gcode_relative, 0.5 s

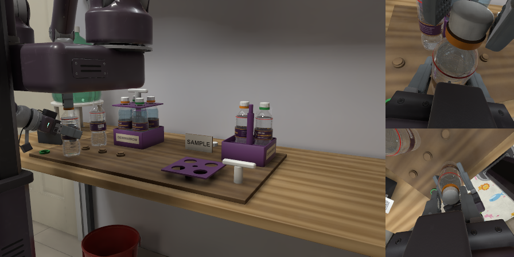R 288 239 192, 1 0 -100, -56 -83 0, 38. L 297 236 91, 87 -25 -43, -27 -96 0, 60. Base. Camera -407 -617 315, 86 47 -20, 48 -88 0

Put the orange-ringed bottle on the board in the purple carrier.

T1 G91 G1 X-0.6 Y-0.8 Z0.4 A0.0 B0.0 C5.9 S23.6
T2 G91 G1 X0.0 Y0.0 Z0.0 A0.0 B0.0 C0.0 S57.6
